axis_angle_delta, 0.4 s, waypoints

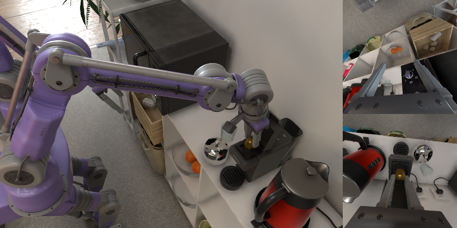R 545 -380 931, 21 0 -98, 0 100 0, 25. L 269 48 834, 44 -16 -88, 34 94 0, 80. Camera 120 -710 1613, 29 59 -75, 89 -46 -2

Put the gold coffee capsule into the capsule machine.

right position: 0.0 -0.1 -0.4; rotation: -0.95 0.29 0.06 0.2; gripper: 2.2
left position: 0.0 0.0 0.0; gripper: 8.0
